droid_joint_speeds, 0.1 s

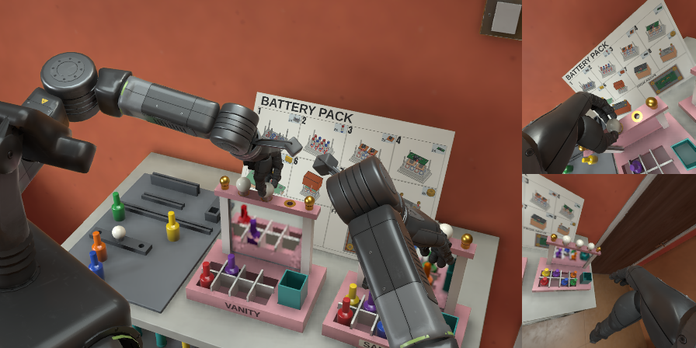R joints 106 63 -73 117 -107 98 -116, 458 -293 343, 0 0 -100, 96 -26 0, 96, tips 15 -12 123, 21 106 124, 4 106 125, -13 107 122, -28 104 102. L joints 112 21 -104 92 69 -82 94, 567 79 241, 1 0 -100, -93 -37 -1, 19, tips 15 -30 124, 27 -63 125, 8 -64 125, -11 -43 56, -22 -42 51. Torso joints 263. Camera -201 -626 1039, 59 55 -59, 68 -73 -1

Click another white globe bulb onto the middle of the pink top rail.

[-0.02, 0.01, -0.01, 0.01, -0.01, -0.02, 0.01, 0.00, 0.000, 0.000, 0.000, 0.000, 0.000, 0.000, 0.000, 0.000, 0.000, 0.000, 0.000, 0.000, 0.000, 0.000, 0.000, -0.03, -0.01, 0.01, -0.03, -0.01, 0.00, -0.01, 0.96, 0.000, 0.000, 0.000, 0.000, 0.000, 0.000, 0.000, 0.000, 0.000, 0.000, 0.000, 0.000, 0.000, 0.000, 0.000, 0.008]
